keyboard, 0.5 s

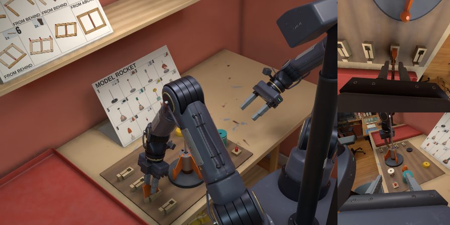R 226 968 1237, -76 53 -36, -43 0 90, 66. L -157 1099 1004, -21 95 -21, 69 -1 -73, 26. Base. Camera 1167, -5 61 79, 100 8 0

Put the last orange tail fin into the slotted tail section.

L> d1 f1 x26
